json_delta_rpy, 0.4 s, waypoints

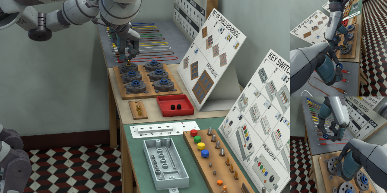R 610 -98 41, -1 1 -100, 86 51 0, 1, tips 25 42 134, 27 72 136, 9 55 79. L 624 31 62, 1 0 -100, -36 93 -1, 6, tips 24 -38 134, 27 -73 136, 9 -55 82. Base. Camera -85 -1876 707, 36 84 -40, 92 -40 -1

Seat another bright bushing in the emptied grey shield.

{"right": {"position": {"x": -0.1, "y": 0.0, "z": -2.9}, "rotation": {"roll": 0.1, "pitch": -0.1, "yaw": 0.0}, "grip": 0.00, "thumb": {"thumb_x": 0.0, "thumb_y": 3.1, "thumb_z": -2.0}, "index": {"index_x": 0.2, "index_y": -3.0, "index_z": -2.0}, "middle": {"middle_x": 0.0, "middle_y": 0.0, "middle_z": 3.0}}, "left": {"position": {"x": 0.2, "y": 0.4, "z": 0.0}, "grip": 0.00, "thumb": {"thumb_x": 0.2, "thumb_y": -4.1, "thumb_z": -1.9}, "index": {"index_x": 0.4, "index_y": 4.0, "index_z": -1.9}, "middle": {"middle_x": 0.0, "middle_y": 0.0, "middle_z": 0.1}}, "base": {"forward": 0.1, "left": 0.1, "turn_left": 0.0}}
